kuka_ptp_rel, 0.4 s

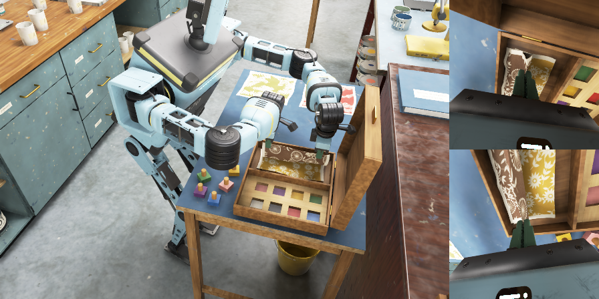R joints 120 15 -97 110 -89 75 -101, 395 25 95, -4 14 -99, 25 -96 -15, 2. L joints 114 11 -89 68 -95 96 -108, 580 67 94, -4 13 -99, 25 -96 -14, 2. Torso joints 395. Base. Camera 771 -938 996, -38 64 -67, 86 51 0

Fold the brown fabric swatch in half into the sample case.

R: PTP_REL {A1 -2.29, A2 3.76, A3 -0.45, A4 1.07, A5 -1.21, A6 -2.49, A7 -2.71}
R: GRIP(3.7)
L: PTP_REL {A1 -0.71, A2 -5.00, A3 -1.68, A4 -6.44, A5 -0.88, A6 0.60, A7 -1.32}
L: GRIP(3.8)
